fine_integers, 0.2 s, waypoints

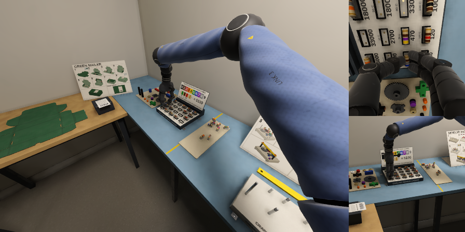R 889 193 54, -3 2 -100, -68 73 3, 3, tips 0 -14 175, 15 11 178, -15 14 177. Camera 138 12 541, 77 13 -62, 16 -99 0
88866,19299,5422,11494,-29030,-468,348,0,-1352,17511,1517,1111,17757,-1517,1382,17695

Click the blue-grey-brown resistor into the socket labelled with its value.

88861,19302,5394,11512,-28989,-421,0,0,800,16475,1517,-793,16971,-1517,-425,17034
